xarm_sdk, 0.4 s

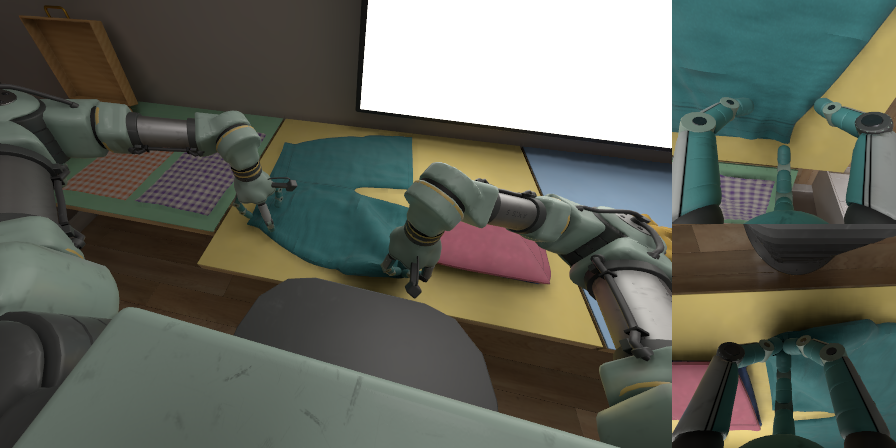R 339 -69 70, 0 0 -100, 50 87 0, 2, tips 0 -11 144, 7 4 143, -8 4 142. L 425 298 47, 0 0 -100, -75 -66 0, 77, tips 0 47 146, 40 -23 146, -40 -23 147. Base. Camera 96 19 543, 56 14 -81, 24 -97 0
right.set_servo_cartesian([339.0, -69.4, 70.4, -179.8, 0.0, 149.9])
right.set_gripper_position(12)
right.move_thumb(0.0, -10.5, 144.0)
right.move_index(7.0, 3.6, 142.6)
right.move_middle(-7.6, 4.2, 142.4)
left.set_servo_cartesian([425.3, 297.8, 47.0, -180.0, -0.1, -48.9])
left.set_gripper_position(458)
left.move_thumb(0.0, 46.6, 146.4)
left.move_index(40.2, -23.3, 146.3)
left.move_middle(-39.7, -22.8, 146.9)
base.move(0.0, 0.0, 0.0)

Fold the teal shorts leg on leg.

right.set_servo_cartesian([339.0, -69.5, 70.4, -179.8, 0.0, 149.9])
right.set_gripper_position(102)
right.move_thumb(0.0, 10.3, 130.2)
right.move_index(-16.8, -10.2, 122.5)
right.move_middle(17.2, -9.7, 122.5)
left.set_servo_cartesian([425.3, 297.6, 24.4, -179.9, -0.1, -48.9])
left.set_gripper_position(460)
left.move_thumb(0.0, 46.7, 146.3)
left.move_index(40.3, -23.2, 146.0)
left.move_middle(-39.7, -23.1, 146.7)
